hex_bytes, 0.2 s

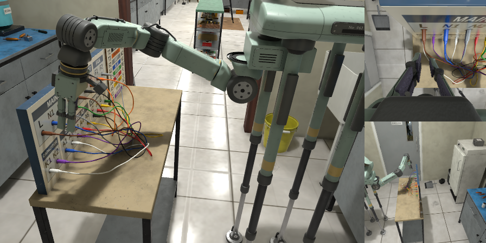R -289 397 682, -23 97 2, 10 0 99, 19. Base. Camera 1410, 2 49 87, 100 -4 0

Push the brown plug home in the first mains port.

69D831667800800800D6B800800800
